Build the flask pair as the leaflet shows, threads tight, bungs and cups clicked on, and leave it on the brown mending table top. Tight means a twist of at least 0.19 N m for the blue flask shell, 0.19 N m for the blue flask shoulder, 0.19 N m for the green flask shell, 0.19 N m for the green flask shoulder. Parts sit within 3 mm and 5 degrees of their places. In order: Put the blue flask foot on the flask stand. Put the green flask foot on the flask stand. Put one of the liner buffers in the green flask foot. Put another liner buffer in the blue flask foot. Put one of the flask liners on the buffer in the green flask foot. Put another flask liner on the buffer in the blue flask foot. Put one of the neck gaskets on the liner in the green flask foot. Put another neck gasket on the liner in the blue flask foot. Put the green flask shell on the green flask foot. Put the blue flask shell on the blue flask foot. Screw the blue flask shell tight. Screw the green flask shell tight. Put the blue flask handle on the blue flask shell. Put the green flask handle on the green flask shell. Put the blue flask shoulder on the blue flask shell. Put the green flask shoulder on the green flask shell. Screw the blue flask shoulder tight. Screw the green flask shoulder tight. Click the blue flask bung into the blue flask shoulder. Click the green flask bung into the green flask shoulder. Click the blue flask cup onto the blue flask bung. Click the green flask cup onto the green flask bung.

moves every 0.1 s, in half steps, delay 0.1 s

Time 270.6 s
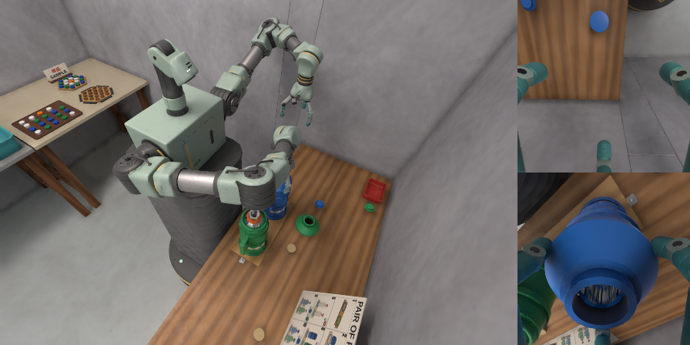C552 R530700393500600501599500486104t500438647i553527647m449528647e502625329 L549663454500600500400500498120t500568647i559466647m441466647e516607516

Rt501523500m531482495
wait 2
R496498498500500500500t501512501i483490500m516491500
R496496498t500501500i500500501m500501500
Rt500499500i501501500m499501500
R496498500t500498500i502501500m498501500
Rt500497500i502501500m497501500
R498496500t500493499i506504500m493504500 L498496494
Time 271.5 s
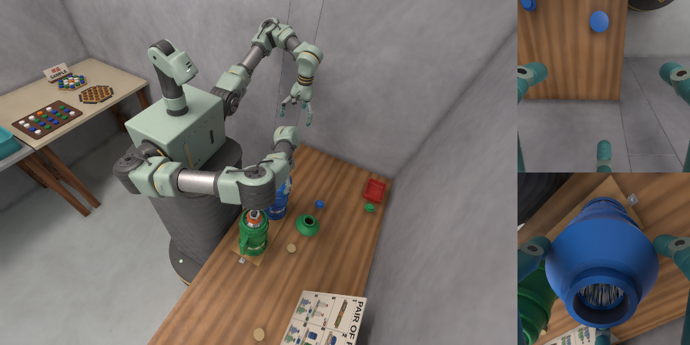C552 R530701393500600500599501486110t500435647i556529647m447529647e502626329 L549663454500600500400500498120t500568647i559466647m441466647e516607516

R498478500i507506500m492506500 L505496472500504500500
R496460500i504505500 L513496443500506500500
R496442498t500499500 L522498409500510500500
R496436498 L527498387500512500500
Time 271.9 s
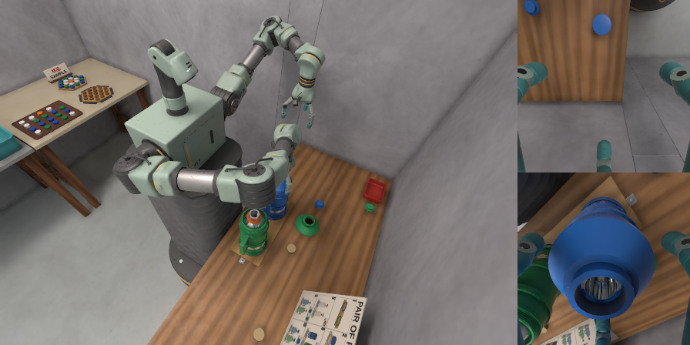C552 R530697393500600500599500486126t500428646i562534647m439535647e502624329 L551662449500600500400500500120t500568647i559466647m441466647e518604513

R498442496500510500500 L525498389500514500500
R498454498498520500500 L520498409
R496470500 L511498444498508498500
R496484504498512500500 L503498474
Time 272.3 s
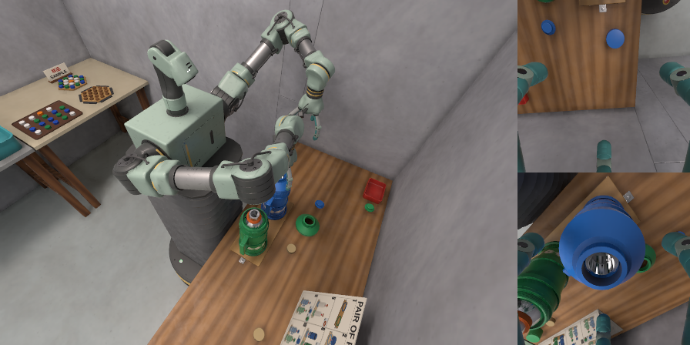C552 R530689392500600500598500480126t500428646i562535647m438535647e501618329 L555663432499600501400499507120t500568647i559466647m441466647e527593497

hold
hold
hold
R496498496
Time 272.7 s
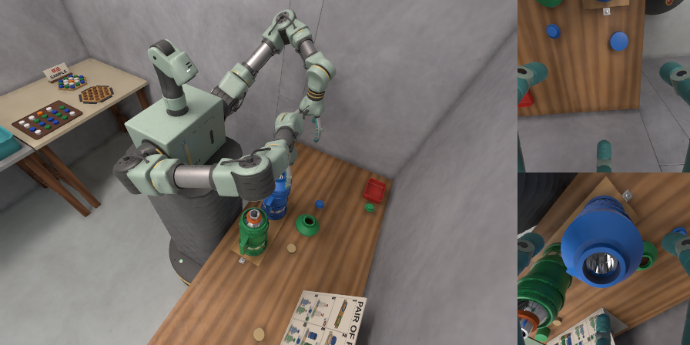C552 R530688393500600499597500477126t500428646i562535647m438535647e500617330 L556663431500600500400500508120t500568647i559466647m441466647e528593494

hold
hold
L496496498
hold
hold
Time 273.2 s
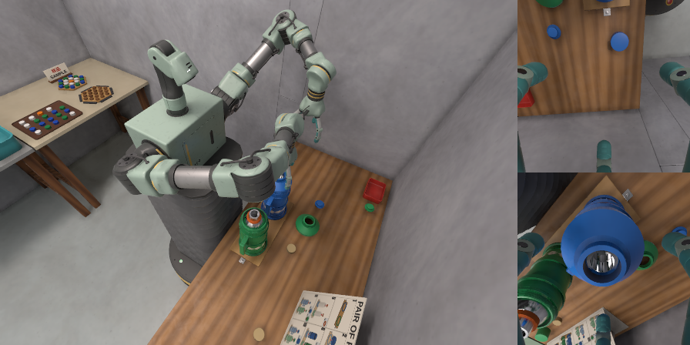C552 R530688392499600500597500477126t500428646i562535647m438535647e500617330 L556663430500600500400500508120t500568647i559466647m441466647e528593494

hold
hold
B500504500
B500513501
B500524502
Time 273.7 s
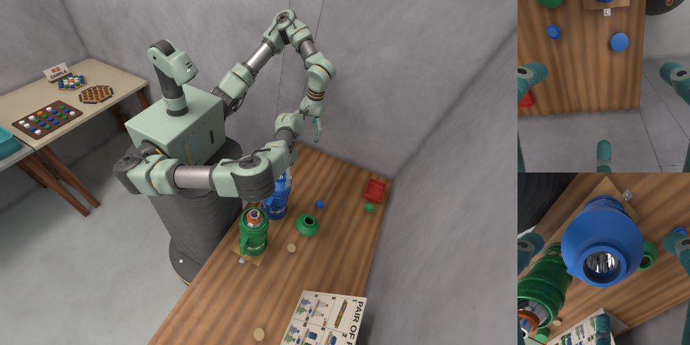C552 R530688393500600500597500477126t500428646i562535647m438535647e500617330 L556662430500600500400500508120t500568647i559466647m441466647e529592495

B501530502
B501526502
B500514501
L494496492
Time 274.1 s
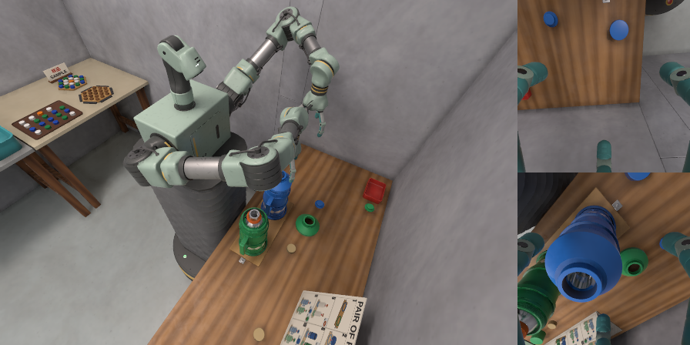C552 R535688403499600499597500478126t500428646i562535647m438535647e506617340 L561663440500600500400500508120t500568647i559466647m441466647e533593504

hold
hold
hold
hold
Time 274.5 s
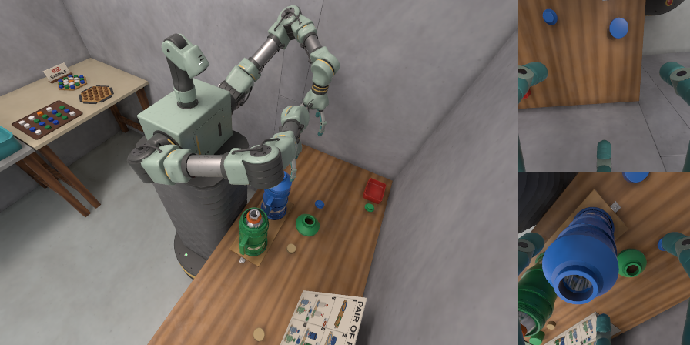C552 R535687401500600500597500478126t500428646i562535647m438535647e506617339 L560662439501600501400501508120t500568647i559466647m441466647e534592503

hold
hold
hold
hold
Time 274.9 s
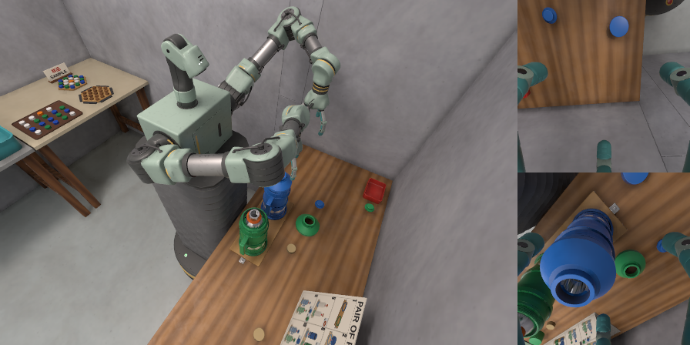C552 R536688404499600499598501478126t500428646i562535647m438535647e507617341 L562663441500600500400500508120t500568647i559466647m441466647e534593505

hold
hold
hold
R510478492500502500500t500498500i502502499m497502499
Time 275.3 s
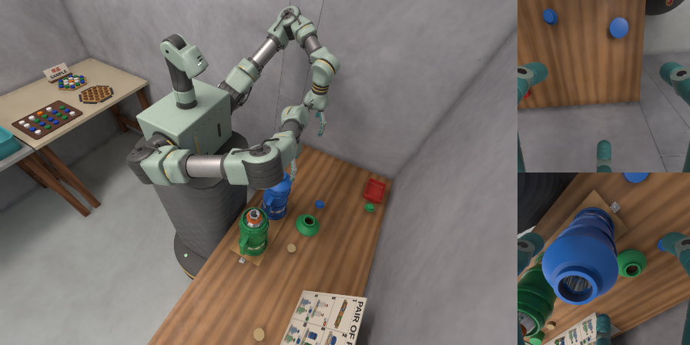C552 R535688402500600500597500478126t500428646i562535647m438535647e506617340 L561662440500600500400500508120t500568647i559466647m441466647e534592504

R525460475500504500500
R553458446500510500500t500498500m498502500 L496496498
R574470425500518498500i501501500
R590488410500522498500
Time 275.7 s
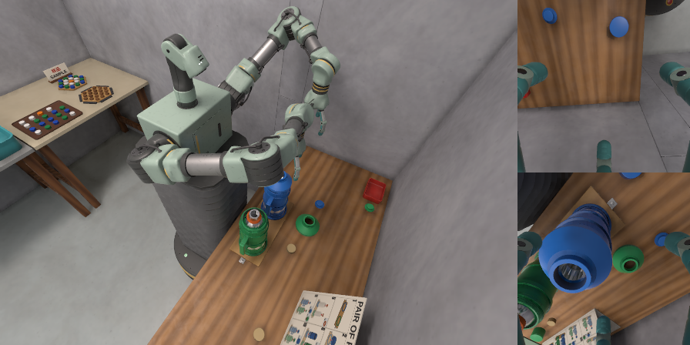C552 R539683400499600499597500476131t500426646i563536646m436537646e505614339 L561663441500600500400500508120t500568647i559466647m441466647e534592504

R599494405500526498500
R601498405500526500500
R598502409500526500500
R586528420500520498500
